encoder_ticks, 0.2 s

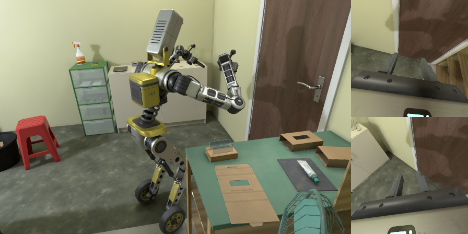R joints 58 38 -29 121 -128 89 28, 513 -147 242, 74 35 -57, 42 -91 0, 34. L joints 58 38 -30 121 -129 89 29, 514 141 242, 74 -35 -58, -42 -91 0, 60. Torso joints 339. Base. Camera -644 -1112 638, 52 73 -44, 80 -59 -4
2704,2483,1715,3429,589,3060,2372,34,2709,2477,1705,3427,582,3060,2377,60,339,0,0,2048

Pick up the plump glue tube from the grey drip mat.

2703,2484,1716,3429,589,3059,2372,34,2709,2477,1705,3428,581,3061,2377,60,339,52,-4,1967
